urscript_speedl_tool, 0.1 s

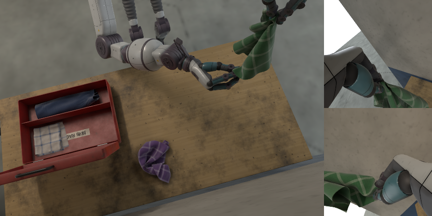R 233 783 371, 97 -23 4, 4 -1 -100, 0, tips 21 51 154, 30 64 155, 6 63 154. L 281 534 410, 20 98 -8, -93 22 31, 0, tips 21 -47 154, 30 -64 155, 7 -62 155. Base. Camera 2020, -3 96 29, 100 4 0

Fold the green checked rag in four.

speedl(in_tool([0.070, 0.017, -0.063, 0.07, -0.59, 0.01]), a=5) # right
rq_move(255) # right
set_thumb([0.000, 0.000, 0.000]) # right
set_index([0.000, 0.000, 0.000]) # right
set_middle([0.000, 0.000, 0.000]) # right
speedl(in_tool([-0.011, -0.011, 0.041, -0.03, 0.15, 0.28]), a=5) # left
rq_move(255) # left
set_thumb([0.000, 0.000, 0.000]) # left
set_index([0.000, 0.000, 0.000]) # left
set_middle([0.000, 0.000, 0.000]) # left
set_base([0.000, 0.000, 0.00])
